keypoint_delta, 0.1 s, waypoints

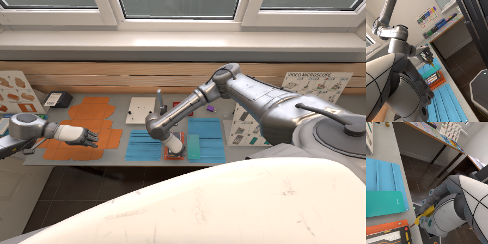R -23 712 229, 4 100 -1, 76 -4 -65, 4, tips 17 42 133, 26 62 135, 7 63 135, -11 36 73. L -407 596 217, 30 95 0, -95 30 0, 0, tips 23 -48 87, 19 -50 134, 6 -47 80, -11 -44 71. Base. Head -18 60. Camera 836, 0 87 50, 100 0 0

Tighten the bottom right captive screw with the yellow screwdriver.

R499507504506499494499499500t504518493i498491497m499490495r500501499 L500500500501500500501499500t500500500i499499500m500500500r500500500 B500500500 E501500
